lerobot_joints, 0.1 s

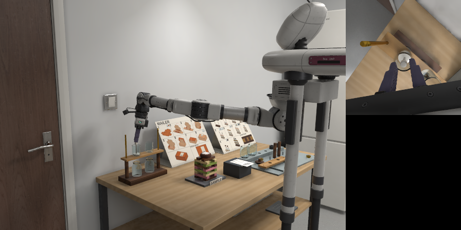R joints -46 96 91 47 95 86 127, 904 299 1006, 13 17 -98, 79 -62 0, 25. Torso joints 680. Base. Camera -399 1339 1419, 69 -70 -17, -71 -70 -1
{"j1.pos": -45.9, "j2.pos": 96.1, "j3.pos": 90.8, "j4.pos": 46.8, "j5.pos": 94.7, "j6.pos": 85.9, "j7.pos": 127.1, "grip.pos": 23, "t1.pos": 680.5, "forward.pos": 0.0, "left.pos": 0.0, "turn_left.pos": 0.0}

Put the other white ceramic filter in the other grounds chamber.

{"j1.pos": -46.6, "j2.pos": 97.3, "j3.pos": 90.2, "j4.pos": 48.9, "j5.pos": 94.0, "j6.pos": 87.0, "j7.pos": 126.8, "grip.pos": 23, "t1.pos": 680.4, "forward.pos": -0.2, "left.pos": -0.2, "turn_left.pos": 0.0}
